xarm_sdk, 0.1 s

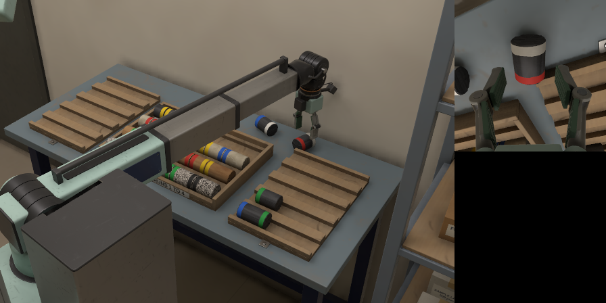R -40 -883 49, 0 0 -100, -98 21 0, 60. Base. Camera -827 426 1082, 52 -61 -60, -76 -65 1
arm.set_servo_cartesian([-39.7, -882.8, 48.5, -179.9, -0.1, -102.1])
arm.set_gripper_position(529)
base.move(0.0, 0.0, 0.0)

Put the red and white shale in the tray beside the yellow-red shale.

arm.set_servo_cartesian([-38.9, -882.3, 37.5, -179.9, 0.0, -102.1])
base.move(-0.1, 0.0, 0.0)
